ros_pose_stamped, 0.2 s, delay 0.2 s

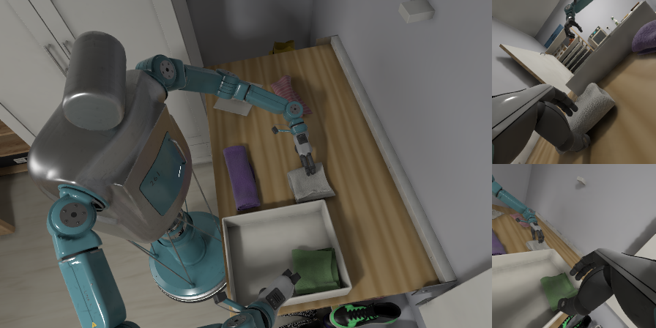R 524 -221 1023, -11 30 -95, 63 76 17, 49, tips 15 15 124, 21 79 125, 4 79 125. L 522 275 810, 28 -37 -89, -44 77 -46, 50, tips 15 -14 124, 21 -79 125, 4 -79 125. Base. Camera 592 -408 1915, -23 50 -84, 96 27 -11
right_pose: {position: {x: 0.5240, y: -0.2206, z: 1.0228}, orientation: {x: -0.323, y: -0.932, z: -0.126, w: 0.103}}
right_gripper: {position: 0.0492}
right_thumb: {thumb_x: 0.0146, thumb_y: 0.0147, thumb_z: 0.1243}
right_index: {index_x: 0.0211, index_y: 0.0789, index_z: 0.1254}
right_middle: {middle_x: 0.0042, middle_y: 0.0791, middle_z: 0.1250}
left_pose: {position: {x: 0.5224, y: 0.2751, z: 0.8097}, orientation: {x: -0.256, y: 0.937, z: -0.219, w: 0.089}}
left_gripper: {position: 0.0498}
left_thumb: {thumb_x: 0.0146, thumb_y: -0.0145, thumb_z: 0.1243}
left_index: {index_x: 0.0208, index_y: -0.0792, index_z: 0.1255}
left_middle: {middle_x: 0.0041, middle_y: -0.0795, middle_z: 0.1255}
base: {forward: 0.0000, left: 0.0000, turn_left: 0.000}

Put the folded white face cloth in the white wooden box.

right_pose: {position: {x: 0.5239, y: -0.2206, z: 1.0225}, orientation: {x: -0.323, y: -0.932, z: -0.126, w: 0.103}}
right_gripper: {position: 0.0497}
right_thumb: {thumb_x: 0.0148, thumb_y: 0.0150, thumb_z: 0.1243}
right_index: {index_x: 0.0211, index_y: 0.0788, index_z: 0.1254}
right_middle: {middle_x: 0.0042, middle_y: 0.0786, middle_z: 0.1249}
left_pose: {position: {x: 0.5249, y: 0.2719, z: 0.8054}, orientation: {x: -0.257, y: 0.949, z: -0.169, w: 0.075}}
left_gripper: {position: 0.0301}
left_thumb: {thumb_x: 0.0160, thumb_y: -0.0268, thumb_z: 0.1231}
left_index: {index_x: 0.0208, index_y: -0.0702, index_z: 0.1245}
left_middle: {middle_x: 0.0041, middle_y: -0.0738, middle_z: 0.1244}
base: {forward: 0.0000, left: -0.0001, turn_left: 0.000}
